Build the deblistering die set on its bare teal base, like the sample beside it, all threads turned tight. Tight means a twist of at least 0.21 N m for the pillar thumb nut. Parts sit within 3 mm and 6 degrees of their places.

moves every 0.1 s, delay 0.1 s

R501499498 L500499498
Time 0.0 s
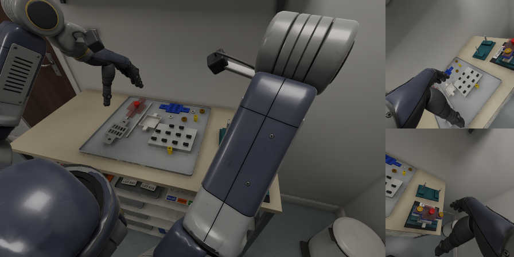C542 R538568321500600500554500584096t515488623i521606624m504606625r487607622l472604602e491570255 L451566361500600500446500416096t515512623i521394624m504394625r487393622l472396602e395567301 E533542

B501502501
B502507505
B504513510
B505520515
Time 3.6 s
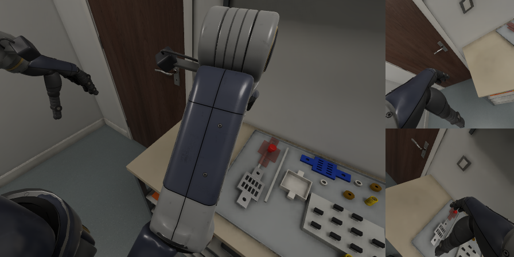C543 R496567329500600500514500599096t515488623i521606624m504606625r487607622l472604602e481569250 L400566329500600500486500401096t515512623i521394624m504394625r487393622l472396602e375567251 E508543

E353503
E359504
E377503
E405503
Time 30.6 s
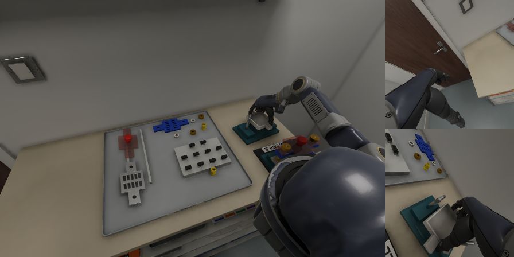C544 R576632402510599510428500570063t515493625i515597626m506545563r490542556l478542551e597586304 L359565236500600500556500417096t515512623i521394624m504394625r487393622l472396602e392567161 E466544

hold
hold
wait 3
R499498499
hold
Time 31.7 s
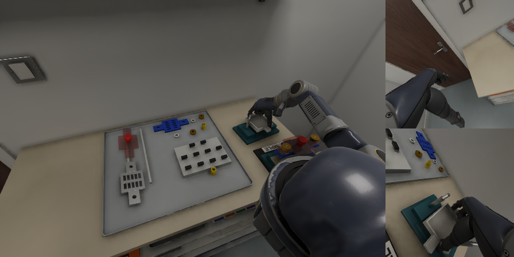C544 R575635402510599510429500570063t515493625i515597626m506545563r490542556l478542551e597587304 L359565236500600500556500417096t515512623i521394624m504394625r487393622l472396602e392567161 E466544

R500514499501501499500
R500515499
R500513499
R501509499
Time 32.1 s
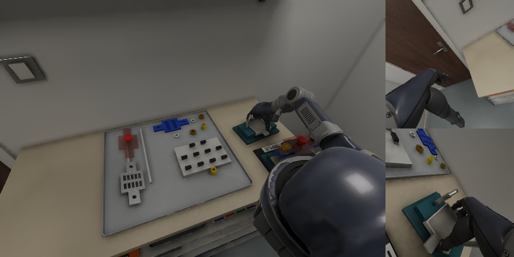C544 R575641402511599511429500571063t515493625i515597626m506545563r490542556l478542551e596590304 L359565236500600500556500417096t515512623i521394624m504394625r487393622l472396602e392567161 E466544

R500504499
hold
R500500499
hold
Rt501514503i500487502r500501500
Rt500505501i500496501
R500500499500500501500t500499500i500501500r500499500
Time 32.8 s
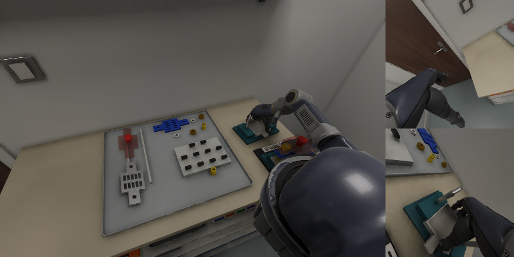C544 R575642402511599511429500571064t515492624i515598626m506545563r490543556l478542551e596591304 L359565236500600500556500417096t515512623i521394624m504394625r487393622l472396602e392567161 E466544

Rt500498500i500502500r500499500
Rt500497499i500503500
Ri501503499
Rt501497499i500505498m500499505r500500503l501498502
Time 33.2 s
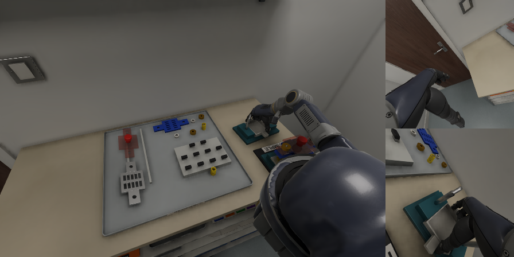C544 R575642402510599511429500571069t514490623i515601625m506545563r490542556l478542551e596591304 L359565236500600500556500417096t515512623i521394624m504394625r487393622l472396602e392567161 E466544

Rm500499506r500499503l501498505
R501498499i500506498m500500506r500499507
R501490499i500507498m500500506l500499503
R501480499i500506498m500500505l500499504
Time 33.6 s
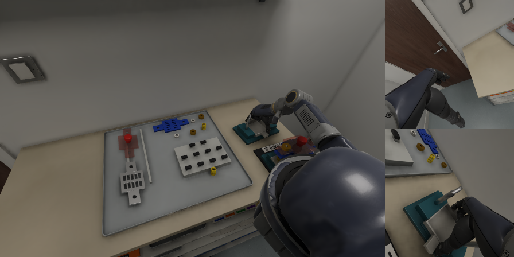C544 R575641402510599511429499571072t515487623i515604624m506544570r490541562l479540555e596590304 L359565236500600500556500417096t515512623i521394624m504394625r487393622l472396602e392567161 E466544

R500468499i500502499m500499504r500499503l500500504e506484502
R500460499r500500502e508477503
R500460499m500500501r500500502l500500502
R500465499m500500501
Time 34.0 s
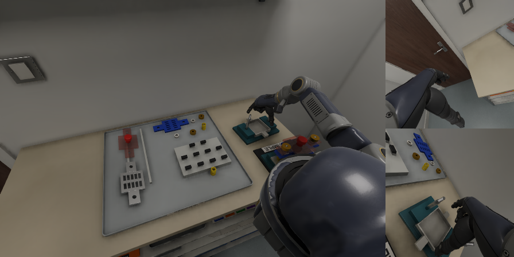C544 R575624402510599511429499571072t515487623i515606624m506544574r490540565l479539559e599582304 L359565236500600500556500417096t515512623i521394624m504394625r487393622l472396602e392567161 E466544

R495474497
R489484493499500501500
R479492487499500502500
R468496482499499502500e504501492
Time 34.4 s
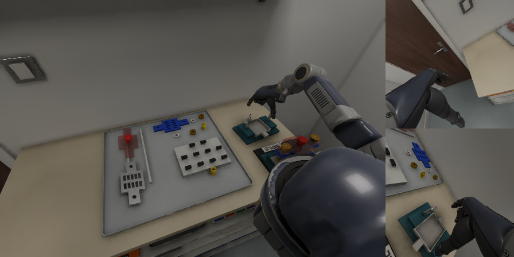C544 R570618399509599510429499571072t515487623i515606623m506544574r490540566l478539560e600580303 L359565236500600500556500417096t515512623i521394624m504394625r487393622l472396602e392567161 E466544

R460499477498499503500e504500492
R455500475498500504500
R453502474498499504500
R453503474498499504500e499506498
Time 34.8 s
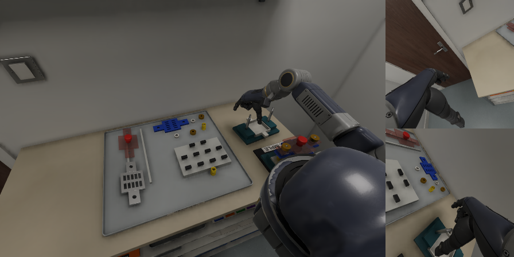C544 R551618389504600508429498570072t515487623i515606623m506544574r490540566l478539560e601582300 L359565236500600500556500417096t515512623i521394624m504394625r487393622l472396602e392567161 E466544

R453503474498499504500e499504500
R454503474498499504500e498504502
R454504474498499504500e495507505
R454505474498500504500e493507508
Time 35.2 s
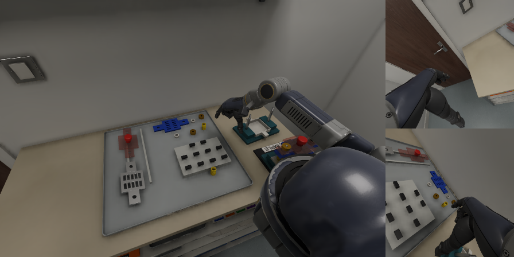C544 R530620378499600505428496569072t515487623i515606623m506544574r490540566l478539560e600584301 L359565236500600500556500417096t515512623i521394624m504394625r487393622l472396602e392567161 E466544

R453506474498500504500e492506511
R453505475498499504500e491506513
R454505475498499504500e488508515
R454506474498499504500e485509517
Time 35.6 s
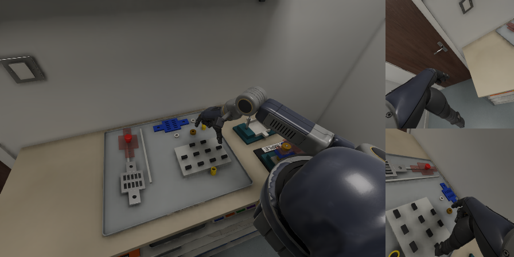C544 R506623366493600501428494569072t515487623i515606623m506544574r490540566l478539560e596586307 L359565236500600500556500417096t515512623i521394624m504394625r487393622l472396602e392567161 E466544

R454506474498499503500
R454506474498499504500
R454507474499499504500
R454507474499499504500e473514520
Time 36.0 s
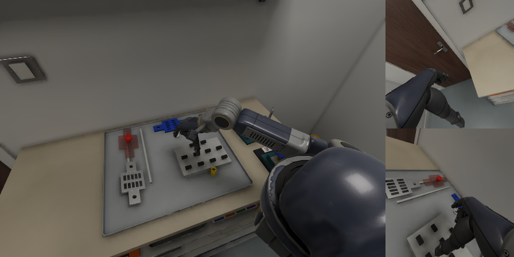C544 R488625356488599499427492568072t515487623i515606623m506544574r490540566l478539560e587592315 L359565236500600500556500417096t515512623i521394624m504394625r487393622l472396602e392567161 E466544

R455508475498500504500e471513520
R455508475498500504500e467515519
R454508474498499504500e463517517
R455509474498499504500e461517514
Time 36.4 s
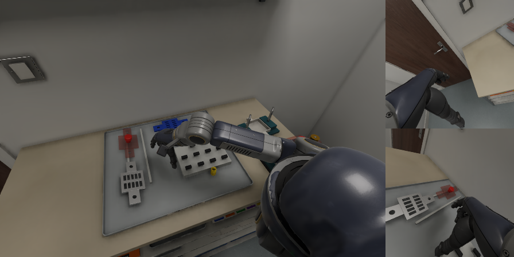C544 R468629345483598496427490568072t515487623i515606623m506544574r490540566l478539560e573598323 L359565235500600500556500417096t515512623i521394624m504394625r487393622l472396602e392567161 E466544

R456510476499499504500e461516511
R458511477499499503500e462515508
R466512480499500503500e468513503
R475511485499500503500
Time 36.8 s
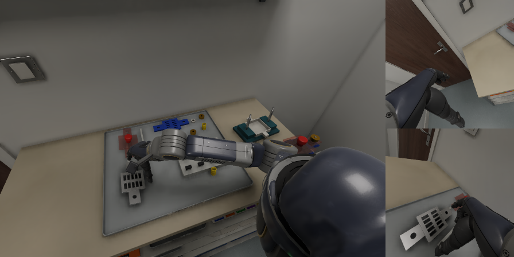C544 R449634335478597494427488567072t515487623i515606623m506544574r490540566l478539560e557605327 L359565235500600500556500417096t515512623i521394624m504394625r487393622l472396602e393567161 E466544

R486512491
R496513497
R501508499
hold
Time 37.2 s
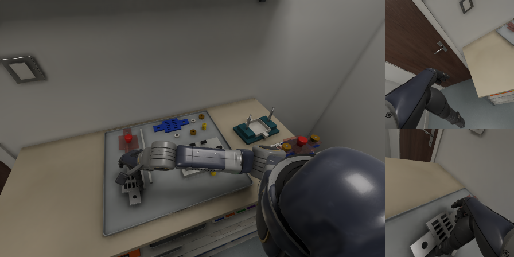C544 R445639333477597493427487567072t515487623i515606623m506544574r490540566l478539560e554608325 L359565235500600500556500417096t515512623i521394624m504394625r487393622l472396602e393567161 E466544

R501499500
hold
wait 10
R502507500
R502515500
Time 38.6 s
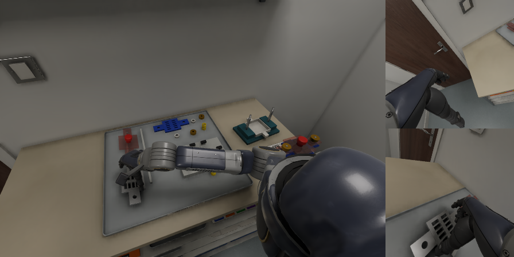C544 R445639333477597493427487567072t515487623i515606623m506544574r490540566l478539560e554609325 L359565235500600500556500417096t515512623i521394624m504394625r487393622l472396602e393567161 E466544

R501516500500500499500
R501512500t500510502i500490502
R501507500t500511502i500488502
hold
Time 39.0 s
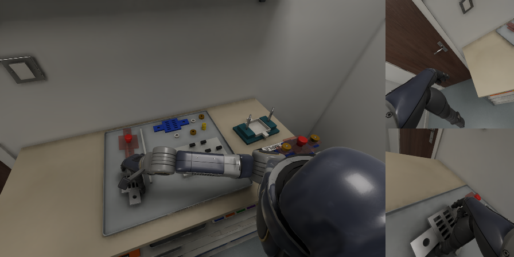C544 R445645333478597493427488567063t515493624i515599625m506544574r490540566l478539560e555611323 L359565235500600500556500417096t515512623i521394624m504394625r487393622l472396602e393567161 E466544

Rt500503501i500497501
Rt500511502i500489502m500500499r500500499l500500499
Rt501521502i501480502m500500497r500500497l501500497
R501499499t501527502i501473502
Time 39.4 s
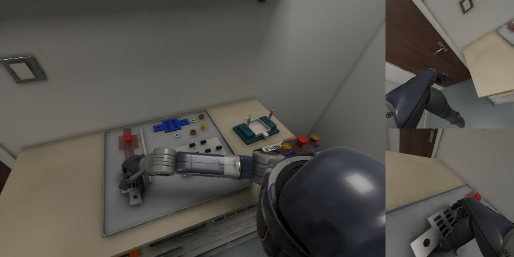C544 R445646333478597493427488567061t515495624i515597625m506544573r490540565l479539559e555611323 L359565235500600500556500417096t515512623i521394624m504394625r487393622l472396602e393567161 E466544

R501495499i501474501m500500497r500500497l501501497
R501490499t501526501m500500497r500500497l501501497e499493506
R501486500m500500497e499492508
R501486500m500500497r500500497l500500498
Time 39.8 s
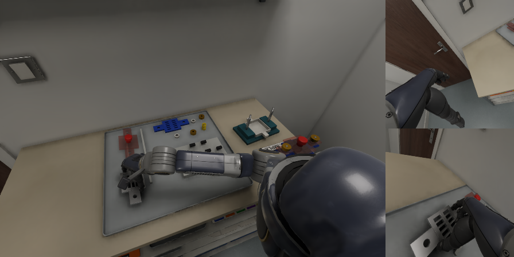C544 R445641333478597493427488567060t515495624i515596626m506544569r491540561l479540555e554609325 L359565235500600500556500417096t515512623i521394624m504394625r487393622l472396602e393567161 E466544

R501490500m500500497r499500497l500500498
R501495499500499500500
Rm500500497r500501498l500501498
hold
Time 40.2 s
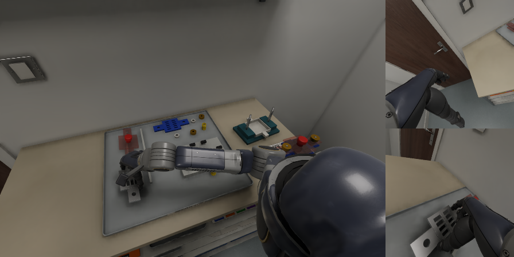C544 R445640333478597493426488566060t515495624i515596626m506544566r490541558l479540553e554608326 L359565235500600500556500417096t515512623i521394624m504394625r487393622l472396602e393567161 E466544

Rm500500497
Rm500501498r499501499l500501499
R502500500
hold
Rr500501499
R502499500
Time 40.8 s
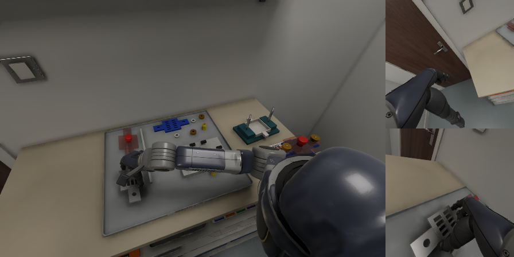C544 R446640333478597493426488567060t515495624i515596626m506545563r490542556l478542551e554608325 L359565235500600500556500417096t515512623i521394624m504394625r487393622l472396602e393567161 E466544

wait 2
R505492502500502500500
R511484505500504500500
R522480511499507499500
R532479516498510498500e518491500
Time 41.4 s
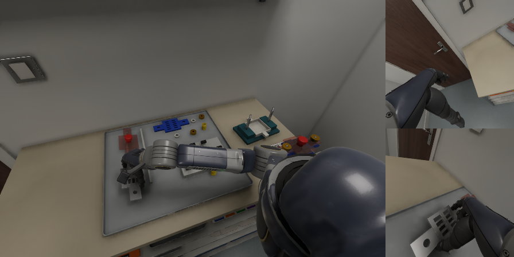C544 R449636335478597494429488570060t515495624i515596626m506545563r490542556l478542551e557607326 L359565235500600500556500417096t515512623i521394624m504394625r487393622l472396602e393567161 E466544

R540480520498513497500e523489499
R544481522498514497500e525489496
R546482523498514497500e525490494
R546483524498514496500e524491493
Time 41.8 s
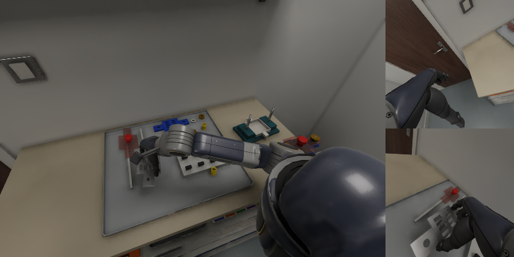C544 R466628344481598495444493582060t515495624i515596626m506545563r490542556l478542551e568603323 L359565235500600500556500417096t515512623i521394624m504394625r487393622l472396602e393567161 E466544

R546484524498514496500e523490492
R546485524498515497500e523490491
R547486524498515497500e522490491
R547486523499514497500e520490490
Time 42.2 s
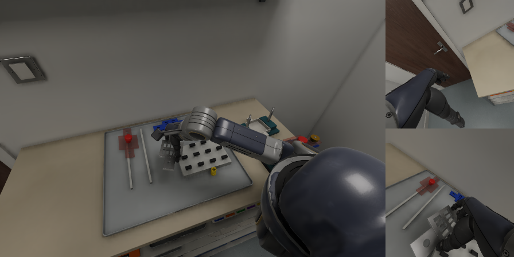C544 R486621354484599496463498593060t515495624i515596626m506545563r490542556l478542551e578599319 L359565235500600500556500417096t515512623i521394624m504394625r487393622l472396602e393567161 E466544

R547487524499514497500e518490490
R546488524499515497500e516490491
R546488524499515497500e515489492
R547488524499515497500e514489492
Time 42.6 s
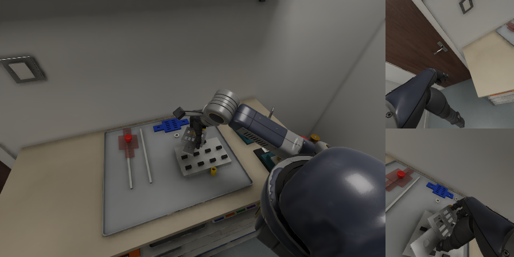C544 R506616365488599497484501599060t515495624i515596626m506545563r490542556l478542551e586594314 L359565235500600500556500417096t515512623i521394624m504394625r487393622l472396602e392567161 E466544

R547489524499514497500e513490492
R547490524500514497500e510490494
R547491524500515497500e510490495
R547491524500515497500e508490496
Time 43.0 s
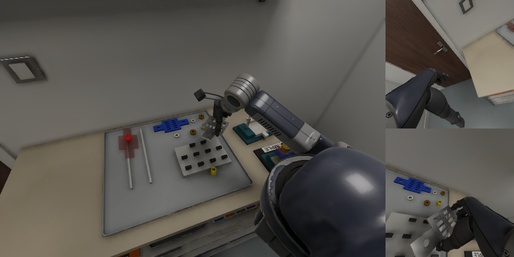C544 R527612376491600498506503600060t515495624i515596626m506545563r490542556l478542551e591590311 L359565235500600500556500417096t515512623i521394624m504394625r487393622l472396602e392567161 E466544

R547492524500515497500e507490497
R547493524500515497500e506490498
R547495524500515497500e505491499
R548496524501515497500e504491500
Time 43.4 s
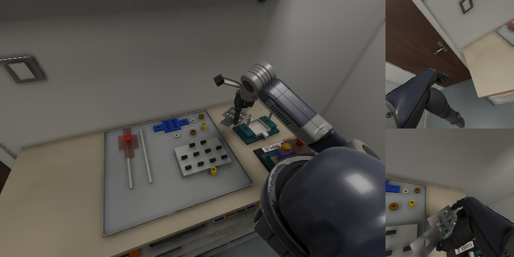C544 R547609387495600499529503596060t515495624i515596626m506545563r490542556l478542551e594586310 L359565236500600500556500417096t515512623i521394624m504394625r487393622l472396602e392567161 E466544

R548498523501515497500e502492502
R546500523501515497500e501493503
R541506521501513498500e499495504
R535511518501511498500
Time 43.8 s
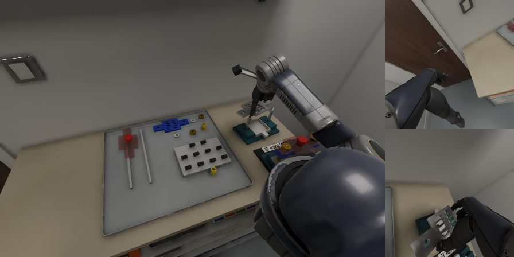C544 R570610399499600500551501586060t515495624i515596626m506545563r490542556l478542551e594583311 L359565235500600500556500417096t515512623i521394624m504394625r487393622l472396602e392567161 E466544

R522514511501508498500
R510515504501505499500
R502509501
R500502499
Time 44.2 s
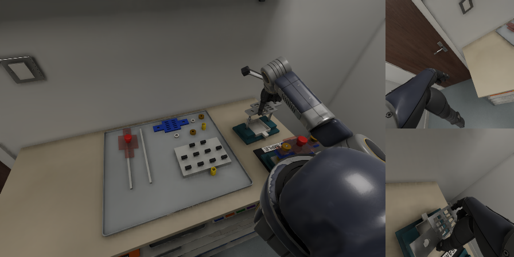C544 R576615402500600501558499581060t515495624i515596626m506545563r490542556l478542551e593585311 L359565235500600500556500417096t515512623i521394624m504394625r487393622l472396602e392567161 E466544

hold
hold
hold
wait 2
R499498498
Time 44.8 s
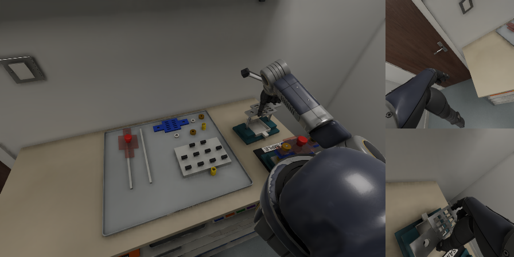C544 R576616402500600501558499581060t515495624i515596626m506545563r490542556l478542551e593585311 L359565235500600500556500417096t515512623i521394624m504394625r487393622l472396602e392567161 E466544

hold
hold
hold
R501501499500501500500
R500503500501502500500
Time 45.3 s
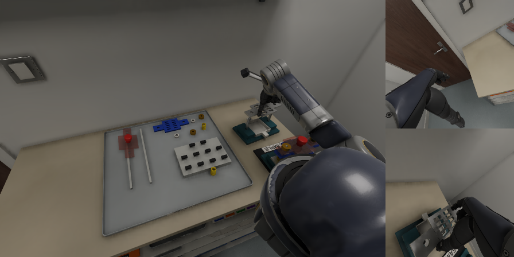C544 R576616402500600501559499581060t515495624i515596626m506545563r490542556l478542551e593586311 L359565235500600500556500417096t515512623i521394624m504394625r487393622l472396602e392567161 E466544

R500507500501502500500
R500509499
R500511499
R501511499
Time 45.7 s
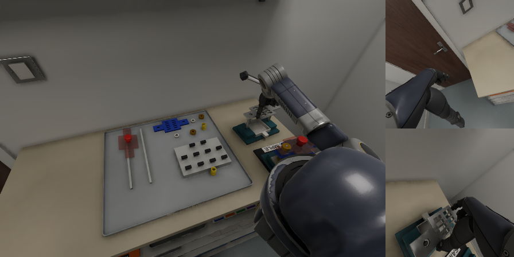C544 R576620402501600502560498580060t515495624i515596626m506545563r490542556l478542551e593588310 L359565235500600500556500417096t515512623i521394624m504394625r487393622l472396602e392567161 E466544

R500512498e500503498
R500513498
R500518499
R501523499
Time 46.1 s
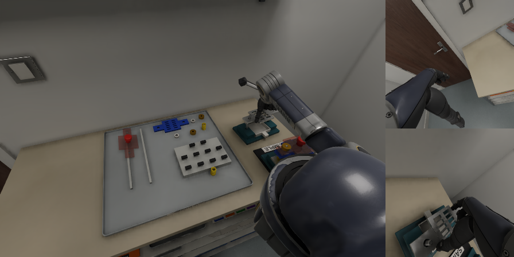C544 R576627402501600502560498580060t515495624i515596626m506545563r490542556l478542551e592591309 L359565235500600500556500417096t515512623i521394624m504394625r487393622l472396602e392567161 E466544

R500525499
R501524499
R500518499e498506498
R500511499
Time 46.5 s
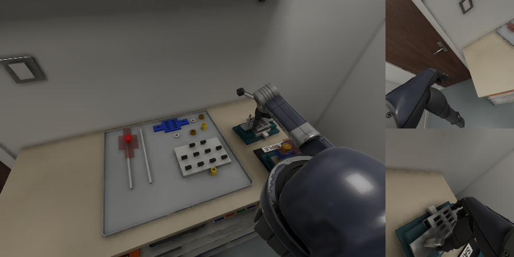C544 R576637402500600502560498580060t515495624i515596626m506545563r490542556l478542551e591596307 L359565235500600500556500417096t515512623i521394624m504394625r487393622l472396602e392567161 E466544

R501505499
hold
hold
Rt499527501i501476501r500501500
Rt500520502i501482502
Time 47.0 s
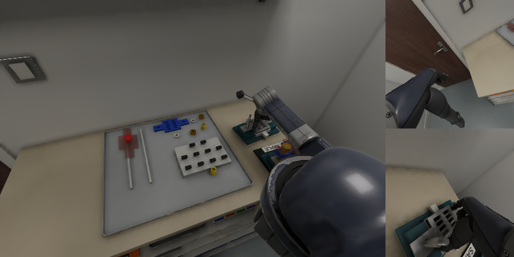C544 R576638402500600501560499580060t515495624i515596626m506545563r490543556l478542551e591596307 L359565236500600500556500417096t515512623i521394624m504394625r487393622l472396602e392567161 E466544

Rt500507501i500494501r500500499
Rt500499500i500501500r500499500
Rt500498500i500502500
Rt500497500i500503500
R500500499t500496500i500503500
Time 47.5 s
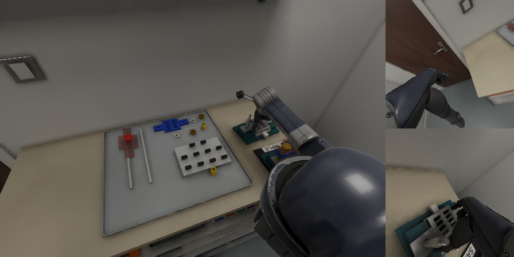C544 R576638402500600502560499580065t515493624i515600625m506545563r490542556l478541551e591596307 L359565236500600500556500417096t515512623i521394624m504394625r487393622l472396602e392567161 E466544

R500499499t500494498i500506498m500499505r500500503l500500503
R500491499t500494498m500498507r500499504l500499503
R500481499m500498508r500499507l501497504
R501468499t500499500m500500506l501498505
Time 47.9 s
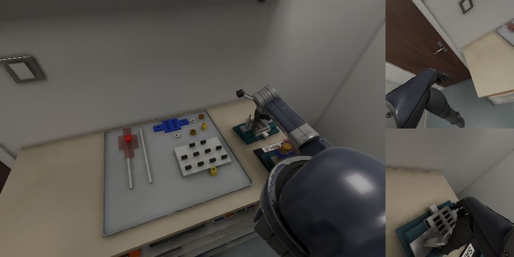C544 R576635402500600502560498580071t515486622i515602625m506543570r490541560l478540554e591595308 L359565236500600500556500417096t515512623i521394624m504394625r487393622l472396602e392567161 E466544

R500458499t500511502i500496500m500501505r500499506l501499505e506479508
R497455499500498500500t500519502i500489500e506476509
R492458500500496501500i500490500l500500502e503480508
R478470500500493503500t500512500e498488509
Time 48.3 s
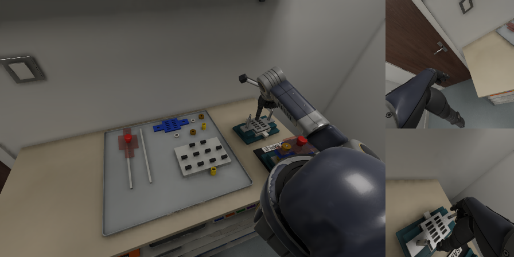C544 R574617402500600502558498581050t515502625i515591626m506544574r490540566l479539559e593586311 L359565236500600500556500417096t515512623i521394624m504394625r487393622l472396602e392567161 E466544

R464483501500489505500t500512500i500492499e495494510
R454495501500487506500t500514500i500489500
R450504501501486506500t500513500i500488500
R449511501501485507500t500510500i500488500
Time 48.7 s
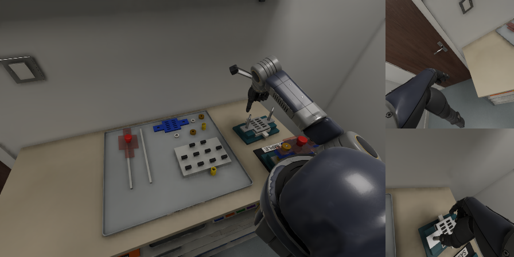C544 R555614403492600502542502591031t515516624i515581625m506544574r490540566l479539560e590586315 L359565236500600500556500417096t515512623i521394624m504394625r487393622l472396602e392567161 E466544

R449514501501486507500t500499500i500498500e488512507
R450517501502486507500t501507499i501491499m500500498r500500498l500500499e487513506
R451520501503486506500t500502500i500496500m501500500r499500500l501500500e486515505
R453522501503486506500t500506499i500492499m500500499r500500499l500500499e485516504
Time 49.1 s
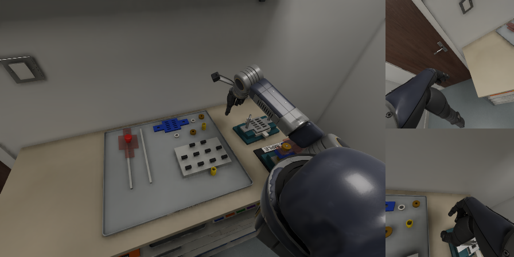C544 R533621404482598501521503598020t516523624i516572625m506544573r490540565l479539559e584592318 L359565235500600500556500417096t515512623i521394624m504394625r487393622l472396602e392567161 E466544

R455523501503487506500t499500500i499499500m500500501r500500501l500500501e485517503
R462524500503489506500t500506499i500494499m499500500r500501500l500500499e486516501
R471524500502491505500t500498500i500502500m500500501r500500501l500500501e489514499
R484520500502494503500t500499501
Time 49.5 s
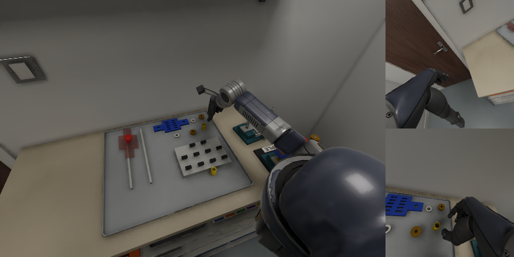C544 R515632404474597501504500600015t515526624i515568625m506543574r490540566l479539559e578599319 L359565235500600500556500417096t515512623i521394624m504394625r487393622l472396602e393567161 E466544

R494517499t500497501
R499509499
hold
hold
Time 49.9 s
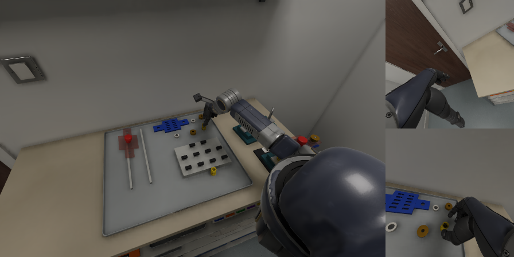C544 R513636404473596501502499600020t515523625i515571625m506544574r490540566l478539560e577602318 L359565235500600500556500417096t515512623i521394624m504394625r487393622l472396602e392567161 E466544

R501507500500500501500
R501514500
R501515499499500500500
R501512499t500506500i500498501
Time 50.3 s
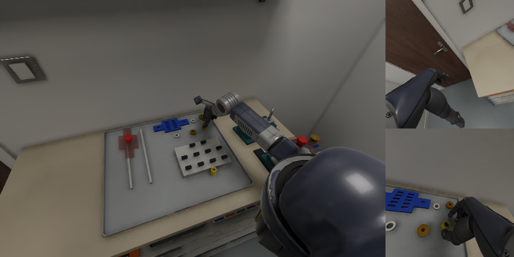C544 R513641404473596500502500600020t515523625i515571625m506544574r490540566l478539560e576604317 L359565235500600500556500417096t515512623i521394624m504394625r487393622l472396602e392567161 E466544

R501507500500499500500t500513500i500490501
hold
Rt500505500i501488500
Rt500501499i500496499
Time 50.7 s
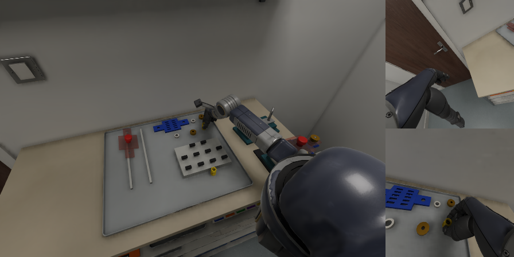C544 R514643405473596500501500600006t515532625i515564626m506544574r490540566l478539560e576604316 L359565235500600500556500417096t515512623i521394624m504394625r487393622l472396602e392567161 E466544

Rt501505498i501493498m500500499r500500499l501500499
R501499499t501512496i501491496m500500497r500500497l501500497
R500495499t502514496i502489496
R500491499m500500497r500500497
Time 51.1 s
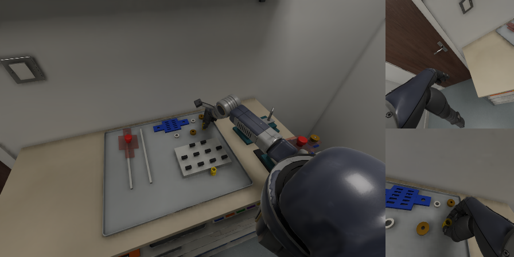C544 R514642404473596500501500600005t515533624i516562625m506544572r490540564l479539558e576604316 L359565235500600500556500417096t515512623i521394624m504394625r487393622l472396602e392567161 E466544

R501489499m500500497r500500497l501500497
R501489499m500500497r500500497e503494503
R501493499m500500497r500500497e503495503
R500497499m500500497r500500497l500500498
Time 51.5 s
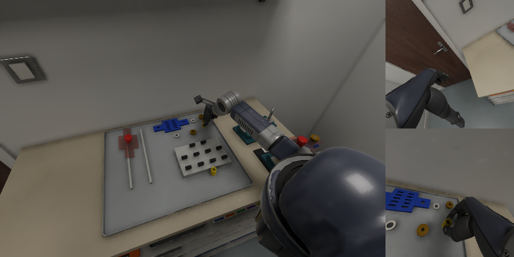C544 R514638404473596500501500600005t515533624i516562625m506544569r490540561l479539555e577602317 L359565235500600500556500417096t515512623i521394624m504394625r487393622l472396602e392567161 E466544

hold
Ri501489497m500500497r500501497l500501498
R501498500
R503492500m500500497
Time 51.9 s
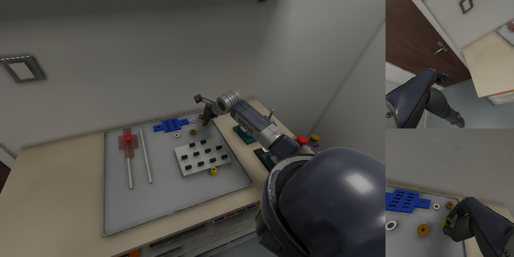C544 R514638404473596500501500600005t515533624i516562626m507544566r491540558l479540553e577602317 L359565235500600500556500417096t515512623i521394624m504394625r487393622l472396602e392567161 E466544

R505484500r499501499l500501499
R513476500
R523472500m500501498r499501499
R534471501e517485495
